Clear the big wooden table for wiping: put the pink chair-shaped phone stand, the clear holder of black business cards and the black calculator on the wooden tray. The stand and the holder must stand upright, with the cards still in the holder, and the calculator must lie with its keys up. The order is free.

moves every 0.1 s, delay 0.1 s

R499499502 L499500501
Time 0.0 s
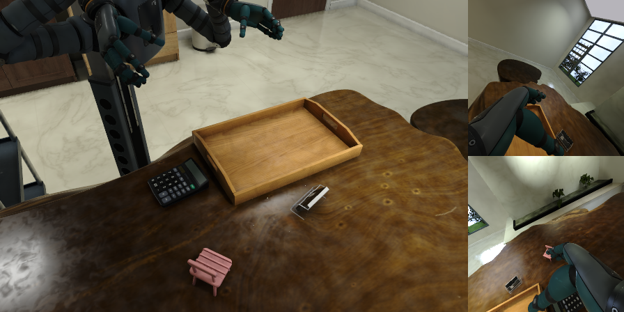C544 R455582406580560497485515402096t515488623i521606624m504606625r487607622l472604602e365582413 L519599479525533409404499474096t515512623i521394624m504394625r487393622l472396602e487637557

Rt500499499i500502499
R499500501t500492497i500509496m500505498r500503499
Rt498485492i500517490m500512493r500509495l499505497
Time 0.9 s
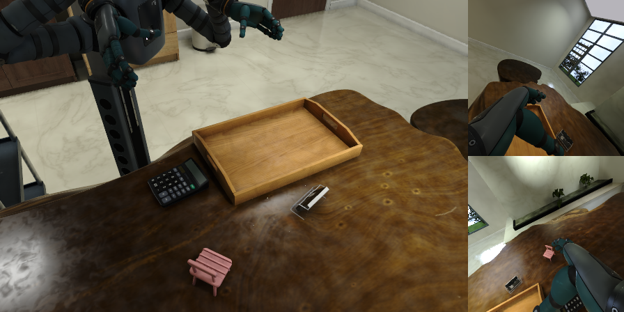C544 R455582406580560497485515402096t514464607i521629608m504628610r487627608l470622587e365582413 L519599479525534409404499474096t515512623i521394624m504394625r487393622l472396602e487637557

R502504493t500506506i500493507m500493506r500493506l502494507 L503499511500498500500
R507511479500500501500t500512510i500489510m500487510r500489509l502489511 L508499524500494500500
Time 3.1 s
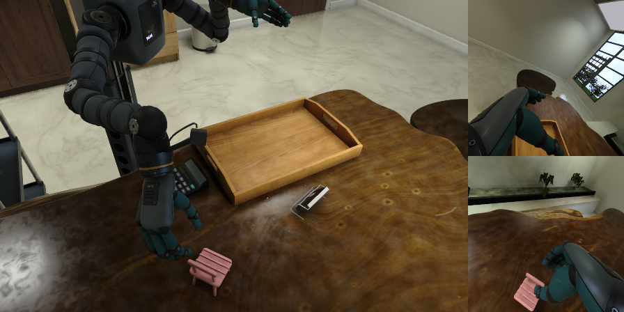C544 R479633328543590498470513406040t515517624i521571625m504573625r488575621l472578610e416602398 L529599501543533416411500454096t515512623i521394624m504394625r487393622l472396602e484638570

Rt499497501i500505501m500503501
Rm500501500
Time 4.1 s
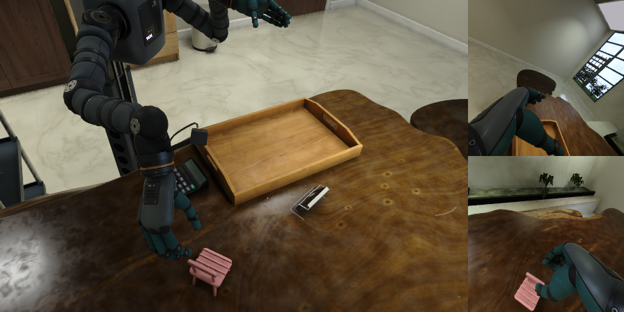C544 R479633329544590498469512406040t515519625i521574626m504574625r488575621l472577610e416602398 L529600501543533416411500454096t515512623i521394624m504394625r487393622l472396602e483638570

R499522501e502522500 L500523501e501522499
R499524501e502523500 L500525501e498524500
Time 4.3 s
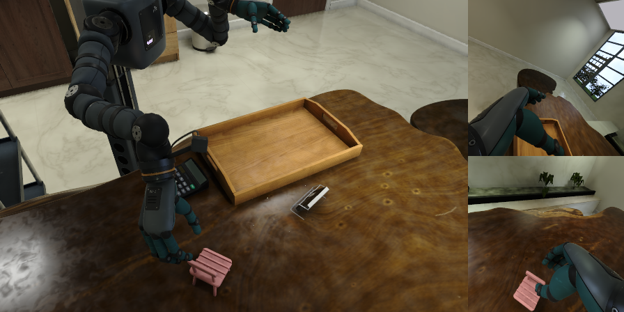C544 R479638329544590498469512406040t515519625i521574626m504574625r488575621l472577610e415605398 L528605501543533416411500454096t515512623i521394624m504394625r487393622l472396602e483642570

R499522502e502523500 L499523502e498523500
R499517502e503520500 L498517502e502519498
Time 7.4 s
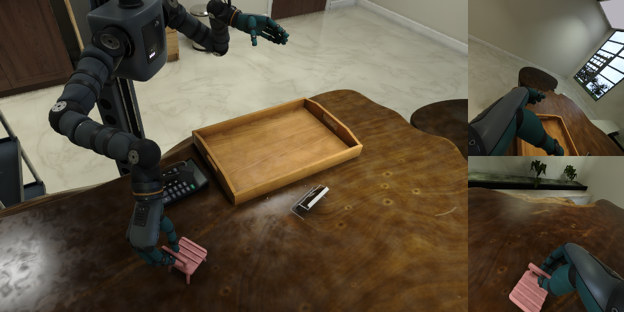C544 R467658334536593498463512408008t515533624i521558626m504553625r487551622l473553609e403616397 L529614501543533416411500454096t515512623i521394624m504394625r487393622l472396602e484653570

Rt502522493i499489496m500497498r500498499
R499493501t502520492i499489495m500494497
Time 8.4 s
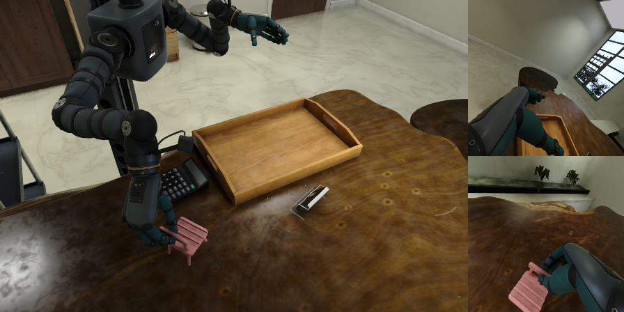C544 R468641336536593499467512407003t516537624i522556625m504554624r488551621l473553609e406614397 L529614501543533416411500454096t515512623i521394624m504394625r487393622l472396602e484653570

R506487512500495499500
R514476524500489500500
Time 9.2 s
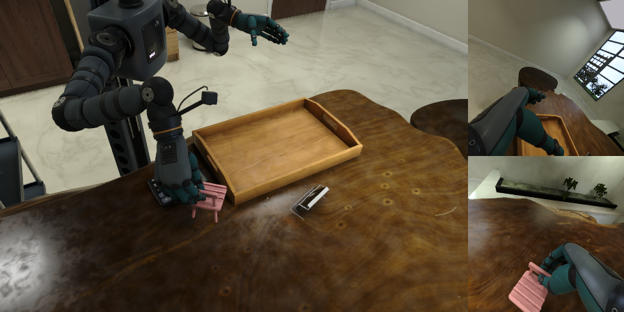C544 R483634359534593510499511401003t516537624i522556625m504554624r488551621l473553609e407613397 L529614501543533416411500454096t515512623i521394624m504394625r487393622l472396602e484653570

R527499545500483500500
R528499546500482499500
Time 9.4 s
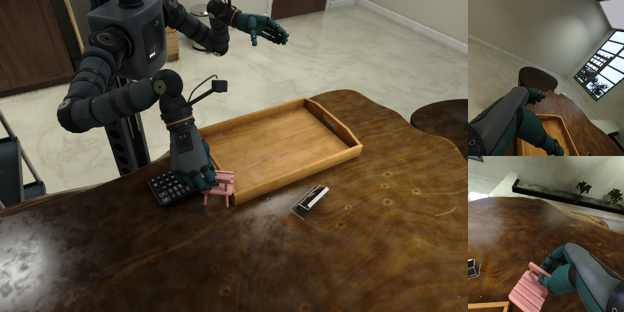C544 R489634369532594515512512401003t516537624i522556625m504554624r488551621l473553609e410614397 L529614501543533416411500454096t515512623i521394624m504394625r487393622l472396602e484653570

R528499546501483499500
R528499545501483500500t500519493m500495498
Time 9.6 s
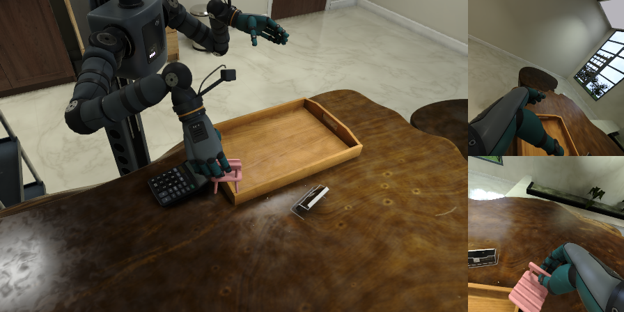C544 R496634379530593519525512404003t516537624i522556625m504554624r488551621l473553609e413615398 L529614501543533416411500454096t515512623i521394624m504394625r487393622l472396602e484653570

R527503545500483500500
R526509544500483500500
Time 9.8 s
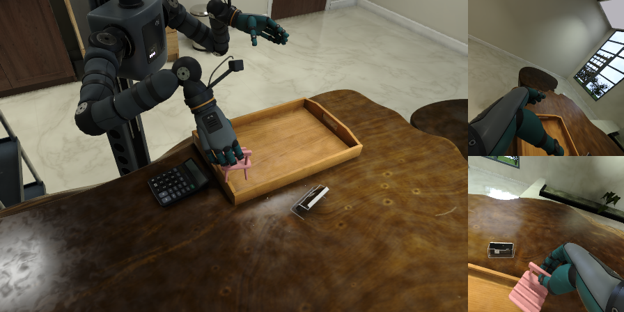C544 R502634389527593523537512408003t516537624i522556625m504554625r488551621l473553609e419617398 L529614501543533416411500454096t515512623i521394624m504394625r487393622l472396602e484653570

R521522536500485500500
R516534526500489499500e506512504
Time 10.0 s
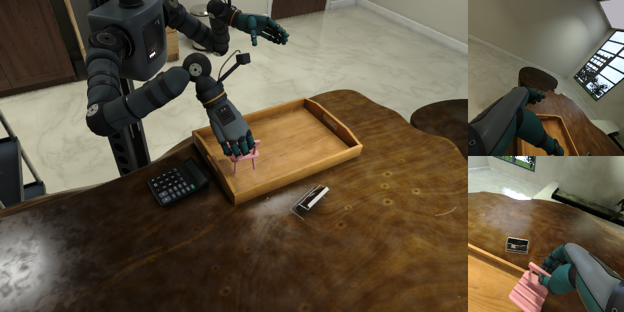C544 R508636399524593526549512413003t516537624i522556625m504554625r488551621l473553609e424619400 L529614501543533416411500454096t515512623i521394624m504394625r487393622l472396602e484653570

R508537515500493499500
R502532506
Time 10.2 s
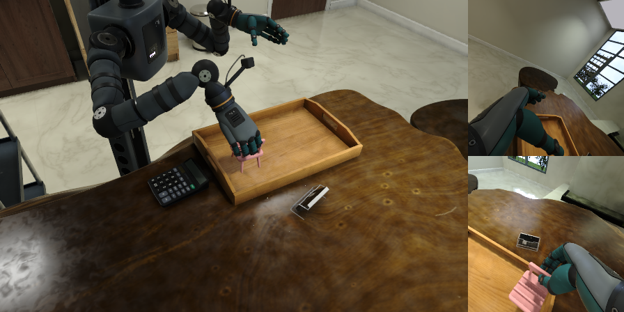C544 R512643405521593528556512418003t516537624i522556625m504554625r488551621l473553609e425621401 L529614501543533416411500454096t515512623i521394624m504394625r487393622l472396602e484652570

R500524501
R499515500
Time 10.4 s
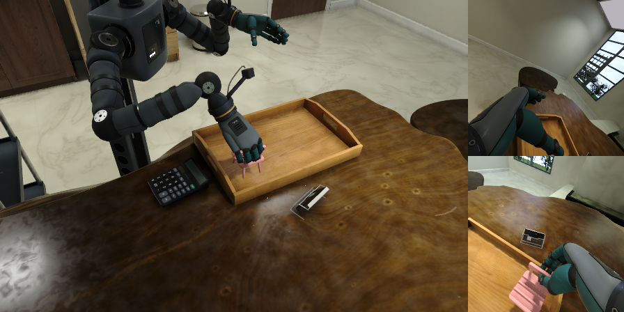C544 R513651406521593529559512420003t516537624i522556625m504554625r488551621l473553609e424624401 L529614501543533416411500454096t515512623i521394624m504394625r487393622l472396602e484652570

R499507500
R499502501
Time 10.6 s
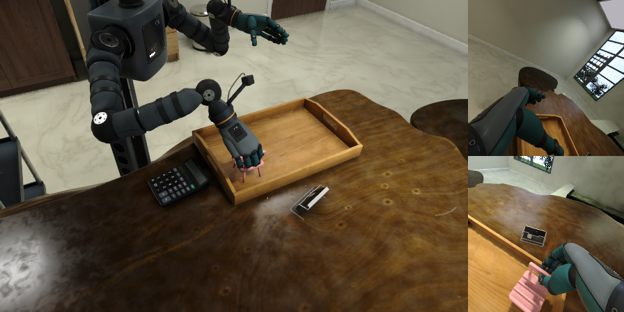C544 R513655406521593529558512420003t516537624i522556625m504554625r488551621l473553609e423625401 L529614501543533416411500454096t515512623i521394624m504394625r487393622l472396602e484652570

hold
hold
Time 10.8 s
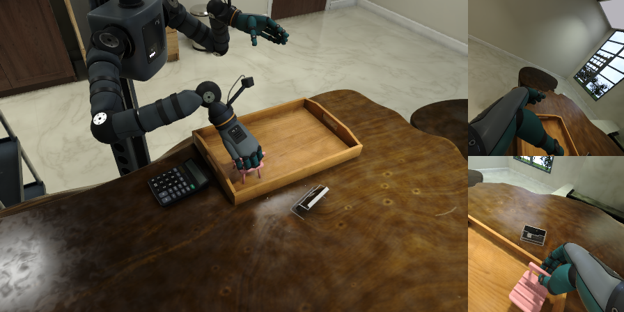C544 R513655406521593529558512420003t516537624i522556625m504554625r488551621l473553609e423625401 L529614501543533416411500454096t515512623i521394624m504394625r487393622l472396602e484652570

R499498501t500514495i498490496m500496498
Rt500505499i499497499m500499500r500499500
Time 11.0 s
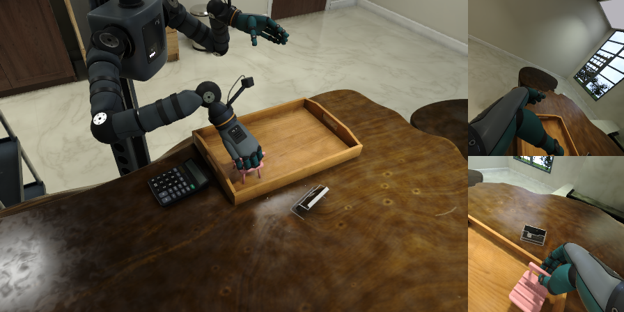C544 R513655406521593529558512420003t516537624i522556625m504554625r488551621l473553609e423625401 L529614501543533416411500454096t515512623i521394624m504394625r487393622l472396602e484652570

Rt500499500i500501500m500501500r500501500
Rt500499500i501501500m500502500r500502500l500502500
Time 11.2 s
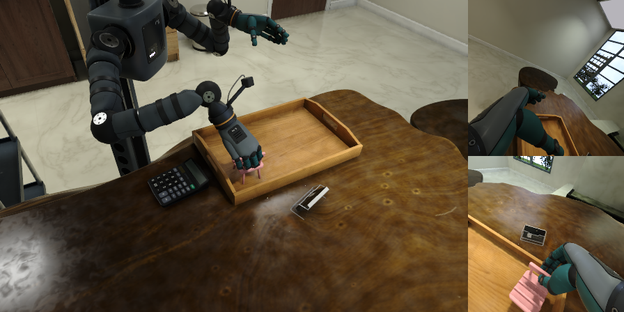C544 R513655406521593529558512420005t516536624i521556625m504554625r488551621l473553609e423625401 L529614501543533416411500454096t515512623i521394624m504394625r487393622l472396602e484652570

Rt500499500i501502500m500502500r500503500l500503500
Rt500498500i501502500m500503500r500503500l500504500
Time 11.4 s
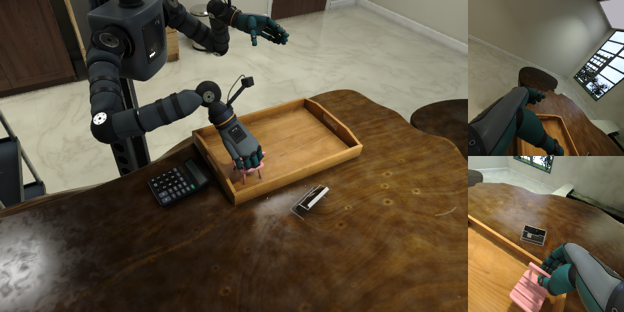C544 R513655406521593529558512420007t516534624i522558625m504555625r488552621l473553609e423625401 L529614501543533416411500454096t515512623i521394624m504394625r487393622l472396602e484652570

Rt500495500i500506500m500507500r500507500l500506500
R499493501t500490500i500510500m500512500r500510500l498514500
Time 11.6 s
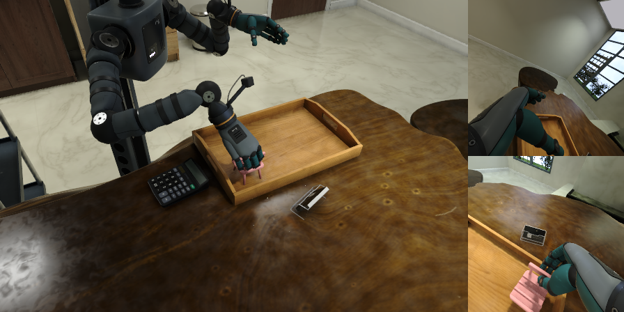C544 R513655406521593529558512420010t516533624i522559625m504557625r488554621l473556609e423625401 L529614501543533416411500454096t515512623i521394624m504394625r487393622l472396602e484652570

R497477501t499492500i499509500m500511500r500509500l500513500
R490468502498500499500t499499500i499501500m500502500r500506501l500506500
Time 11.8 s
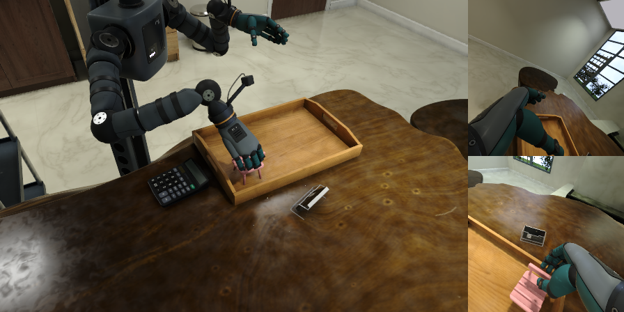C544 R512653406521593529558512420023t516528624i522566625m504565625r488561621l472564609e423625401 L529614501543533416411500454096t515512623i521394624m504394625r487393622l472396602e484652570

R473474503493502496500t499497500i499503500m500504500r500509501l501506500
R461486504488503494500t500492500i500508500m500509500r500511500l500510500
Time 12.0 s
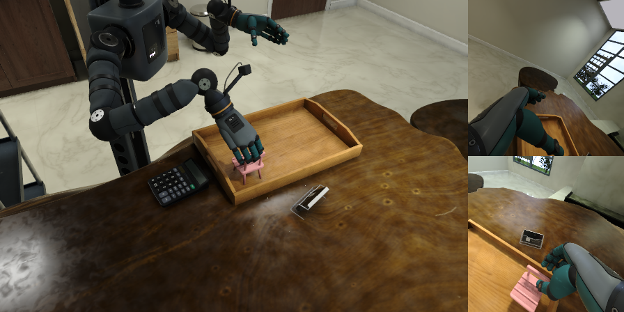C544 R510646406523594526558509419025t515527624i521567625m504567625r488565622l472568609e423623400 L529614501543533416411500454096t515512623i521394624m504394625r487393622l472396602e484652570

R460494504484503495500t500485500i500515500m500515500r500514500l501513500
R464498505482503498500t500483500i500517500m500517500r500516500l500517500
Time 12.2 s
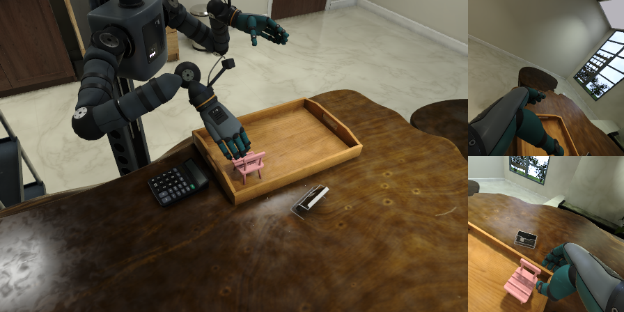C544 R501643406528595516556497417036t515521624i521573626m504573625r488572622l472575609e414620398 L528614501543533416411500454096t515512623i521394624m504394625r487393622l472396602e484652570

R465500505482503503500t500482500i500518500m500517500r500519500l500517498
R463501504484504508500t500482500i500517500m500517500r500519500l500515496
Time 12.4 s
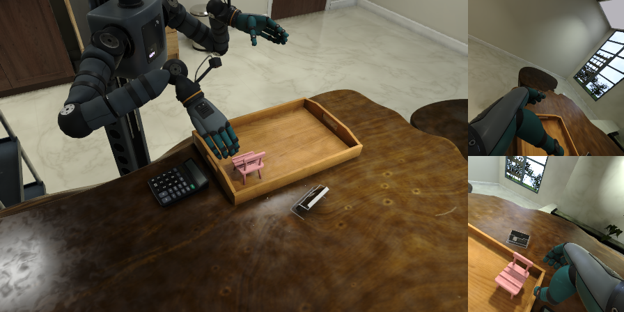C544 R493643407529596502554485417058t515510625i521584626m504584625r488583622l472587610e407618398 L528614501543533416411500454096t515512623i521394624m504394625r487393622l472396602e484652570

R459501503486504512500t500482499i500517499m500517500r500515499l500511495
R457504503490503515500t500483496i500516496m500517498r500517498l500513493
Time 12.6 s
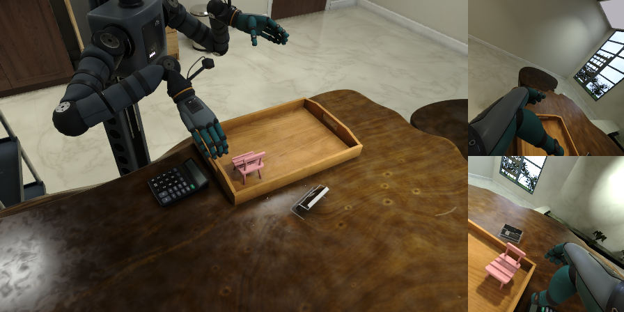C544 R485643407522597490553479418082t515499625i521596626m504595625r488596622l472596607e405617398 L529614501543533416411500454096t515512623i521394624m504394625r487393622l472396602e484652570

R456513502497502518500t500482493i500516493m500517495r500517495l500515490
R460525501502502517500t500484492i500515492m500517492r500518492l499518487
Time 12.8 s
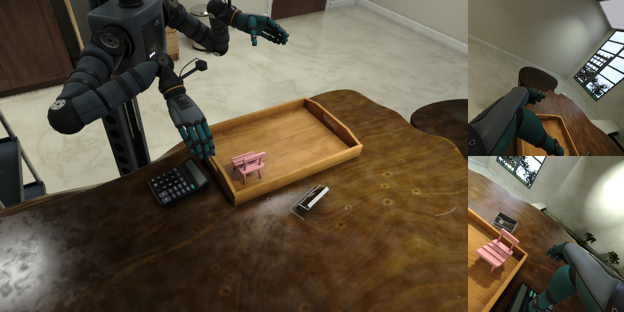C544 R475645407511598483553480418096t515488623i521606624m504606624r488606621l472603603e403615397 L529614501543533416411500454096t515512623i521394624m504394625r487393622l472396602e484652570

R471538500507502513500t499483490i500515490m500515490r500516490l498516486
R482544500509502508500i500512492m500511492
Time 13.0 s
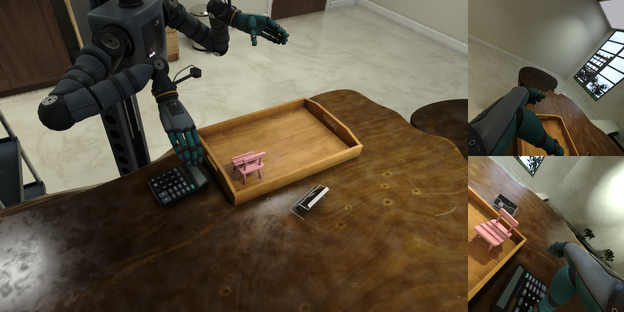C544 R466651407499599486554489417096t515477617i521616618m504617619r488617615l472613596e398613398 L529614501543533416411500454096t515512623i521394624m504394625r487393622l472396602e484652570

R490541500506501504500t500494495m500507495r500507495
R496530501502501501500t501498498
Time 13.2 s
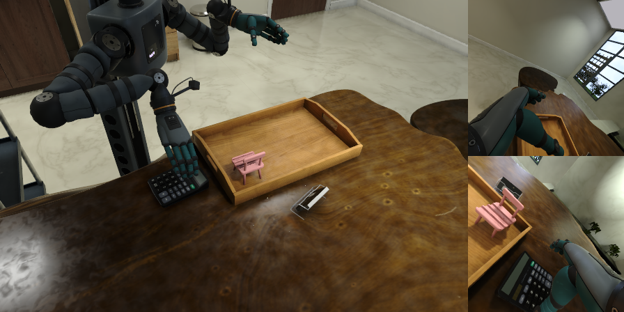C544 R463661407494600493553497415096t514469612i521624613m504624614r488624610l471619590e394611398 L529614501543533416411500454096t515512623i521394624m504394625r487393622l472396602e484652570

R498515501i500501499
R499504501500500500500
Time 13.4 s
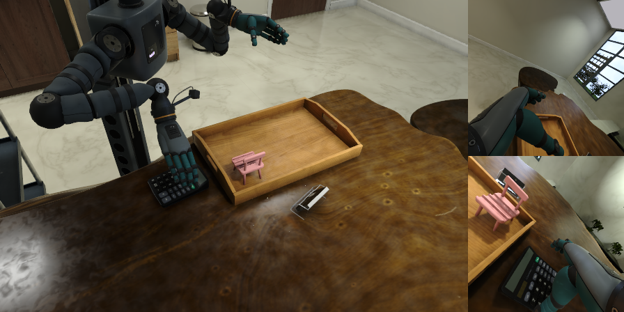C544 R462667408493600494553498415096t515468611i521625612m503626612r488626609l471620590e394612398 L529614501543533416411500454096t515512623i521394624m504394625r487393622l472396602e484652570

hold
hold
R498508501
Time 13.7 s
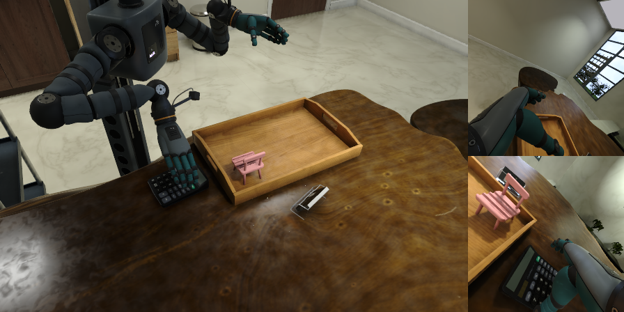C544 R462668407493600494553498415096t515468611i521625611m503626612r488626609l471620590e394612398 L529614501543533416411500454096t515512623i521394624m504394625r487393622l472396602e484652570

R497519501
R497524500
